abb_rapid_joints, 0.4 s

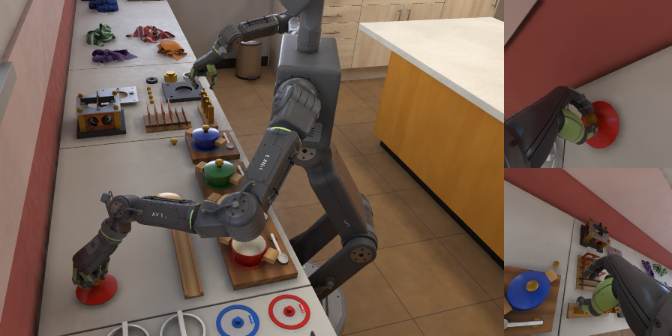R joints 35 91 -38 134 61 -62 51, 384 -333 229, -1 0 -100, 100 0 -1, 42, tips 15 18 124, 23 75 125, 6 76 125, -10 40 66, -22 39 60. L joints 31 60 -42 84 32 -62 65, 511 490 46, -1 0 -100, -77 -64 1, 19, tips 16 -28 124, 24 -62 125, 5 -62 125, -10 -41 58, -22 -41 52. Torso joints 458. Base. Camera 70 1233 936, 6 -83 -56, -99 -10 4
T_ROB_R: MoveAbsJ [35.1,91.1,-38.1,134.5,61.1,-62.0,51.4], vmax, fine, tool0;
T_ROB_R: g_MoveTo 42.0;
T_ROB_R: Set_thumb [14.8,18.4,124.2];
T_ROB_R: Set_index [23.5,75.2,125.1];
T_ROB_R: Set_middle [6.0,75.6,125.4];
T_ROB_R: Set_ring [-10.1,40.3,65.7];
T_ROB_R: Set_little [-21.6,38.7,59.6];
T_ROB_L: MoveAbsJ [30.9,60.1,-42.0,83.8,32.2,-61.7,64.6], vmax, fine, tool0;
T_ROB_L: g_MoveTo 19.2;
T_ROB_L: Set_thumb [15.7,-28.0,124.1];
T_ROB_L: Set_index [24.2,-61.8,125.0];
T_ROB_L: Set_middle [5.4,-62.5,125.0];
T_ROB_L: Set_ring [-9.9,-40.8,57.6];
T_ROB_L: Set_little [-21.6,-40.6,52.5];
Set_torso [458.0];
Set_base [0.0,0.0,0.0];

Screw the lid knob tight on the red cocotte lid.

T_ROB_R: MoveAbsJ [35.1,91.0,-38.1,134.5,61.1,-62.2,51.3], vmax, fine, tool0;
T_ROB_R: g_MoveTo 42.2;
T_ROB_R: Set_thumb [14.9,18.3,124.2];
T_ROB_R: Set_index [23.6,76.1,125.1];
T_ROB_R: Set_middle [5.9,76.3,125.4];
T_ROB_R: Set_ring [-10.2,40.2,65.8];
T_ROB_R: Set_little [-21.3,38.7,59.6];
T_ROB_L: MoveAbsJ [32.1,66.1,-45.9,74.8,73.5,-38.2,1.2], vmax, fine, tool0;
T_ROB_L: g_MoveTo 4.4;
T_ROB_L: Set_thumb [16.8,-48.1,118.2];
T_ROB_L: Set_index [22.7,-53.3,122.4];
T_ROB_L: Set_middle [5.3,-52.9,121.3];
T_ROB_L: Set_ring [-10.0,-41.0,57.0];
T_ROB_L: Set_little [-21.3,-40.8,52.2];
Set_base [0.1,0.1,0.0];
